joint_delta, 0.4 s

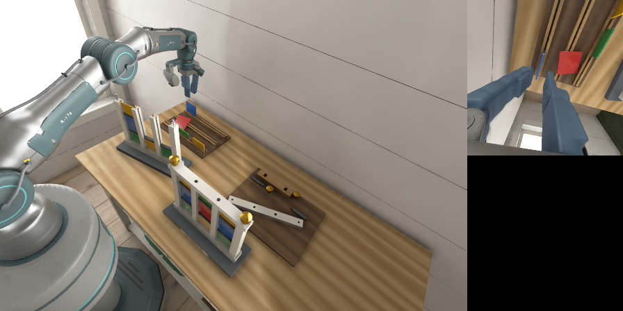R joints -11 67 37 0 75 -74, 787 145 889, 2 0 -100, -100 8 -2, 22. Torso joints 144. Base. Camera 91 -517 1500, 60 32 -73, 56 -82 11

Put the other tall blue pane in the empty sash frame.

R502531472502488503500
